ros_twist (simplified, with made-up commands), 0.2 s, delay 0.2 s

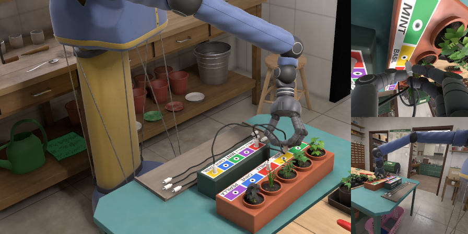R 967 -367 905, 24 -58 -78, 96 5 26, 2, tips 0 -15 158, 15 14 160, -15 5 158. Base. Camera 1500 -1843 1878, -49 73 -47, 85 52 -7

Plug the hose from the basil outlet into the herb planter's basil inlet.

twist: {linear: {x: 0.001, y: 0.003, z: 0.000}, angular: {x: 0.00, y: 0.00, z: 0.00}}
gripper: {position: 0.000}
thumb: {thumb_x: 0.000, thumb_y: 0.000, thumb_z: 0.000}
index: {index_x: 0.000, index_y: 0.000, index_z: 0.000}
middle: {middle_x: 0.000, middle_y: 0.000, middle_z: 0.000}
cmd_vel: {linear: {x: 0.000, y: 0.000}, angular: {z: 0.00}}
